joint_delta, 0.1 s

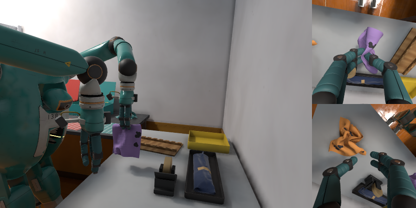R joints 103 80 -97 100 105 -75 -92, 466 -330 176, 0 0 -100, -64 76 0, 30, tips 0 -24 146, 12 22 147, -12 23 146. L joints 124 31 -108 86 -59 65 160, 459 -15 189, 0 0 -100, -4 100 0, 0, tips 0 9 145, 12 -5 147, -12 -5 146. Torso joints 478. Base. Camera 694 -788 420, -15 98 -17, 99 16 5

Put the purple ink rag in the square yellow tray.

R500500500500500500500501t500499500i500500500m500500500 L502507503498502507489500t500484492i500512495m500510495
